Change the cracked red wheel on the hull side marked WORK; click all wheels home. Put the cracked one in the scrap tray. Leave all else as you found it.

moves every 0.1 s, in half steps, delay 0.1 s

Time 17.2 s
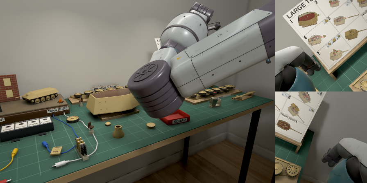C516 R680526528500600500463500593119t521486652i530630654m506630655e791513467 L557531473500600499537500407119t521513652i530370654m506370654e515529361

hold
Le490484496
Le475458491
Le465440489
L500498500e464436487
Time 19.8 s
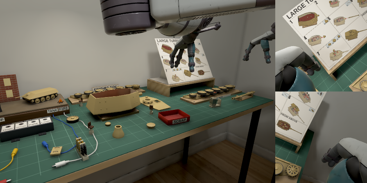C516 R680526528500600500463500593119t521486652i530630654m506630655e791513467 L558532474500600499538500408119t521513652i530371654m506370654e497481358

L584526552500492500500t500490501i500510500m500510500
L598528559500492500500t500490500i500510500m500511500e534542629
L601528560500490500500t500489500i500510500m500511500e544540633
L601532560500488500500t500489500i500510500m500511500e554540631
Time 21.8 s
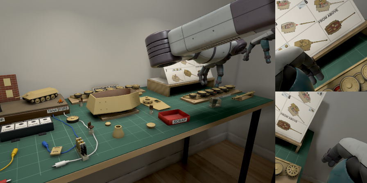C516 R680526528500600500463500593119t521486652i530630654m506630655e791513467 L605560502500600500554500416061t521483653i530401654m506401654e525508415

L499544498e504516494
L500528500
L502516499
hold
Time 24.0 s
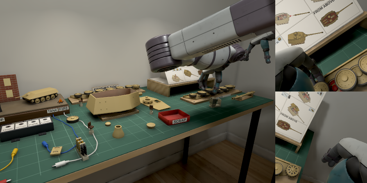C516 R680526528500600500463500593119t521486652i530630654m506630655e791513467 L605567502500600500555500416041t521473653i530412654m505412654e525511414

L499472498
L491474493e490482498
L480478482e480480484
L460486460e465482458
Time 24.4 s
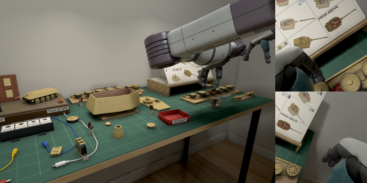C516 R680526528500600500463500593119t521486652i530630654m506630655e791513467 L604561501500600500554500416041t521473653i530412654m505412654e524508414

L439492441e451484429
L423498428e442480407
L419498425e440476397
L418502423e444474391
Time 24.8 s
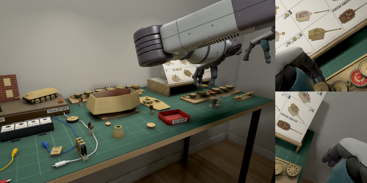C516 R680526528500600500463500593119t521486652i530630654m506630655e792513467 L591559489500600500555500416041t521473653i530412654m505412654e514505401

L419502425e449468387
L418502423e456466384
L421508424e463466383
L431532433e474478396
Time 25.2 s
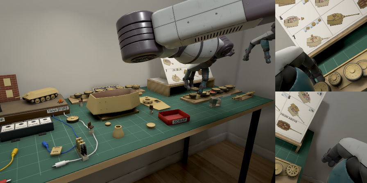C516 R680526528500600500463500593119t521486652i530630654m506630655e792513467 L575560473500600500554500416041t521473653i530412654m505412654e504498378

L444554449e489490420
L469570472e498508453
L487566490e504518483
L499554498
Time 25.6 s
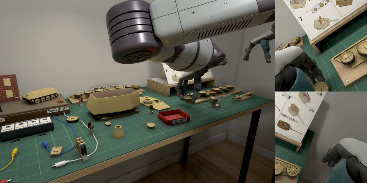C516 R680526528500600500463500593119t521486652i530630654m506630655e792513467 L565571464501600500554500416041t521473653i530412654m505412654e500496360

L500534500
L501514502
hold
hold
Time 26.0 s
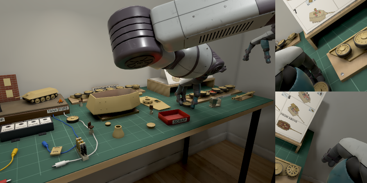C516 R680526528500600500463500593119t521486652i530630654m506630655e791513467 L565577464500600500554500416041t521473653i530412654m505412654e501499360

hold
L500504500t502478495i500514497m501506498
Lt501493499i500505499m500502499
L500506500t501500500i500499500m500499500
Lt500501500
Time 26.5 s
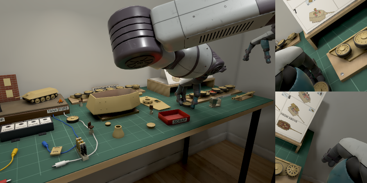C516 R680526528500600500463500593119t521486652i530630654m506630655e791513467 L565577464501600500554499416043t521473653i530410654m505411654e501499360

L499508498t500501500
Lt500502500i499500500m500499500
L499508498t501504500i500498500m500498500
L499506498t501509500i500493500m500493500
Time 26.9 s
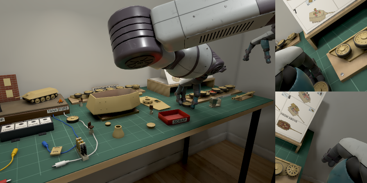C516 R680526528500600500463500593119t521486652i530630654m506630655e791513467 L565577465501600500554500416045t520474653i530409654m505409654e501499360

L499498498t501511501i500491500m500492500
L500486500t501510501i499490500m501492500
L500468500t500505500m501497500
L503452503t500499500i500501500m500501500
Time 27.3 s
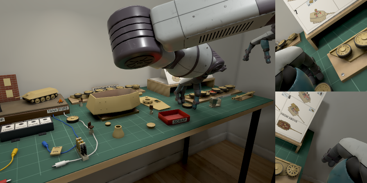C516 R680526528500600500463500593119t521486652i530630654m506630655e791513467 L565575464501600500554500416064t522484654i530400654m506401654e501499360

L516434513t500497500i500504500e497480523
L531424528m500502500e501484549
L556440551t500498500i500502500e514504587
L578470567e531526617
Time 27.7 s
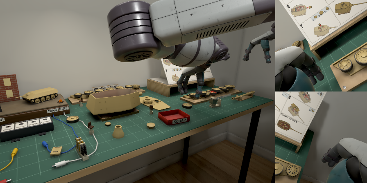C516 R680526528500600500463500593119t521486652i530630654m506630655e791513467 L569561468500600500555500416060t522482653i529402654m506402654e500496364

L591492579e544538631
L592498581e554538629
L591500579e560534624
L590498577e564530618
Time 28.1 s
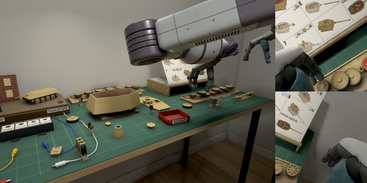C516 R680526528501600500463500593119t521486652i530630654m506630655e791513467 L587560484500600499555499416059t522482653i530403654m506403654e508502389

L593498578e568524612
L591500579e574520606
L589502578e576518599
L584510571e575518588
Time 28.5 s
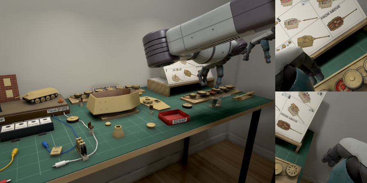C516 R680526528501600500463500593119t521486652i530630654m506630655e791513467 L606559500500600499555499416059t522482653i530403654m506403654e522507412

L566528555e562522561
L544542538e544524534
L520546518e524524510
L506534504e508516499
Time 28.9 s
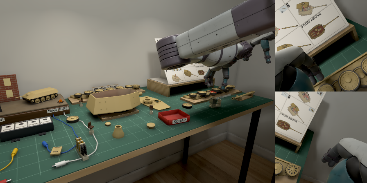C516 R681526528500600500463500593119t521486652i530630654m506630655e791513467 L618566511500600499555499416059t522482653i530403654m506403654e535511426

L497518499
hold
hold
hold
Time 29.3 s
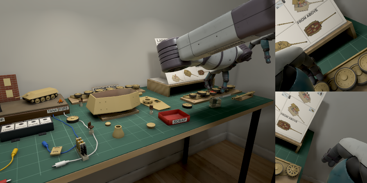C516 R680526528500600500463500593119t521486652i530630654m506630655e791513467 L618569511500600500554500416059t522482653i530403654m506403654e536513426

L500502500t500497500i500503500m500503500
Lt500493500i500507500m500507500
L500502500t500490500i500510500m500510500
Lt500489500i500511500m500511500
Lt500501500i500499500m500499500
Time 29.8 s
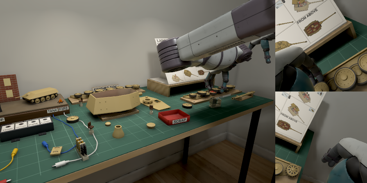C516 R680526528500600500463500593119t521486652i530630654m506630655e791513467 L618569511500600500554500416047t522476653i529409654m506409654e536513426

Lt500491498i500505499m500500499
Lt501479495i500512497m500504498
Lt502471492i500517495m500508497
L498494501t502473493i500517496
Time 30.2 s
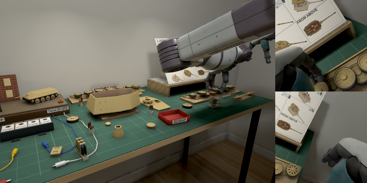C516 R680526528500600500463500593119t521486652i530630654m506630655e791513467 L618570511500600500554500416043t522474653i530411654m506411654e536513426

L498486501t502471492i500520495m500510497
L498476501m501510498
L498468501m501509498
L500468500
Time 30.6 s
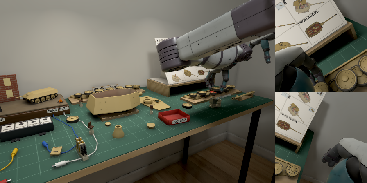C516 R680526528500600500463500593119t521486652i530630654m506630655e791513467 L618567511500600500555500416041t521473653i531412654m506412654e536513426

L501474497
L502474488
L501476471e490488496
L505484439e482496484
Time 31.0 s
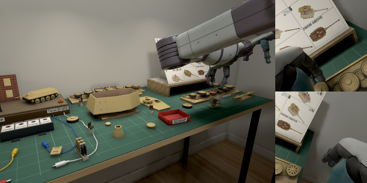C516 R680526528500600500463500593119t521486652i530630654m506630655e791513467 L618561509500600500555500416041t521473653i531412654m506412654e535511426

L508492410e478506472
L509502390e478516464
L508506388e479518461
L507528397e484526461
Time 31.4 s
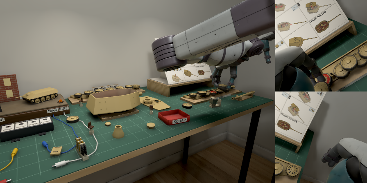C516 R680526528500600500463500593119t521486652i530630654m506630655e791513467 L620559491500600501554500416041t521473653i531412654m506412654e531512421

L508554414e491534463
L505570448t504471492i498519495e498536468
L502570480e504530479
L500558496498500501500e505522487
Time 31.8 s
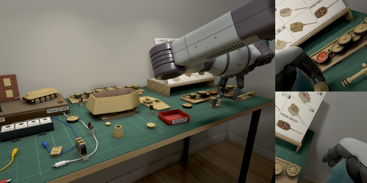C516 R680526528500600500463500593119t521486652i530630654m506630655e791513467 L621570476500600501554500416041t521473653i530412654m506412654e528518413

L500538500e503514492
L500518500
hold
hold
